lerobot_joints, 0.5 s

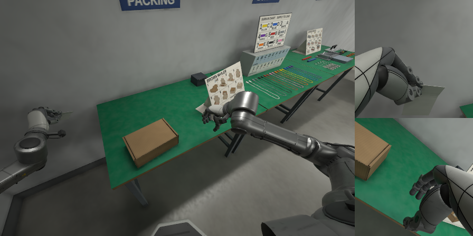R joints 27 59 -34 136 42 -78 44, 542 -237 963, 0 0 -100, 93 37 0, 48, tips 13 19 134, 25 83 135, 6 83 135, -11 84 131. L joints 9 69 -31 99 -45 -42 132, 676 512 1014, 82 7 -57, -51 -38 -77, 0, tips 17 -42 134, 26 -52 135, 7 -55 135, -11 -54 129. Torso joints 749. Base. Head -8 45. Camera 135 -11 1450, 70 -10 -71, -14 -99 0
{"right_j1.pos": 26.5, "right_j2.pos": 59.1, "right_j3.pos": -33.8, "right_j4.pos": 136.0, "right_j5.pos": 42.3, "right_j6.pos": -77.7, "right_j7.pos": 43.6, "right_grip.pos": 46, "right_thumb_x.pos": 13.4, "right_thumb_y.pos": 18.6, "right_thumb_z.pos": 133.7, "right_index_x.pos": 24.9, "right_index_y.pos": 82.9, "right_index_z.pos": 135.4, "right_middle_x.pos": 6.4, "right_middle_y.pos": 82.6, "right_middle_z.pos": 134.8, "right_ring_x.pos": -11.2, "right_ring_y.pos": 83.7, "right_ring_z.pos": 131.2, "left_j1.pos": 9.0, "left_j2.pos": 69.3, "left_j3.pos": -30.6, "left_j4.pos": 98.8, "left_j5.pos": -44.6, "left_j6.pos": -42.0, "left_j7.pos": 131.8, "left_grip.pos": 0, "left_thumb_x.pos": 17.2, "left_thumb_y.pos": -42.3, "left_thumb_z.pos": 133.5, "left_index_x.pos": 26.0, "left_index_y.pos": -52.1, "left_index_z.pos": 135.0, "left_middle_x.pos": 6.5, "left_middle_y.pos": -55.4, "left_middle_z.pos": 134.9, "left_ring_x.pos": -10.8, "left_ring_y.pos": -53.8, "left_ring_z.pos": 129.4, "t1.pos": 748.9, "forward.pos": 0.0, "left.pos": 0.0, "turn_left.pos": 0.0, "pan.pos": -8.1, "tilt.pos": 44.9}

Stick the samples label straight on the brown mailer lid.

{"right_j1.pos": 26.5, "right_j2.pos": 59.1, "right_j3.pos": -33.7, "right_j4.pos": 136.3, "right_j5.pos": 42.2, "right_j6.pos": -77.8, "right_j7.pos": 43.7, "right_grip.pos": 46, "right_thumb_x.pos": 13.7, "right_thumb_y.pos": 19.0, "right_thumb_z.pos": 133.8, "right_index_x.pos": 24.9, "right_index_y.pos": 82.4, "right_index_z.pos": 135.4, "right_middle_x.pos": 6.3, "right_middle_y.pos": 82.8, "right_middle_z.pos": 135.6, "right_ring_x.pos": -11.2, "right_ring_y.pos": 83.8, "right_ring_z.pos": 131.3, "left_j1.pos": 8.8, "left_j2.pos": 69.4, "left_j3.pos": -30.5, "left_j4.pos": 99.0, "left_j5.pos": -44.5, "left_j6.pos": -42.1, "left_j7.pos": 131.8, "left_grip.pos": 0, "left_thumb_x.pos": 14.2, "left_thumb_y.pos": -62.7, "left_thumb_z.pos": 125.4, "left_index_x.pos": 22.1, "left_index_y.pos": -41.0, "left_index_z.pos": 130.1, "left_middle_x.pos": 6.2, "left_middle_y.pos": -48.4, "left_middle_z.pos": 131.2, "left_ring_x.pos": -10.7, "left_ring_y.pos": -53.1, "left_ring_z.pos": 129.7, "t1.pos": 749.0, "forward.pos": 0.2, "left.pos": -0.1, "turn_left.pos": 0.0, "pan.pos": -8.0, "tilt.pos": 44.9}
